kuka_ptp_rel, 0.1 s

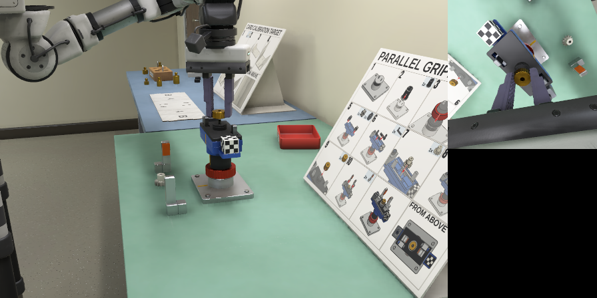R joints -6 111 85 106 69 89 -153, 540 -361 161, 0 0 -100, -78 62 0, 25. Torso joints 567. Base. Camera 178 -1156 367, 40 86 -31, 90 -43 -2

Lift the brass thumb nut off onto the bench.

PTP_REL {A1 -0.02, A2 0.35, A3 -0.43, A4 -0.25, A5 -0.44, A6 0.37, A7 0.11}
GRIP(0.0)
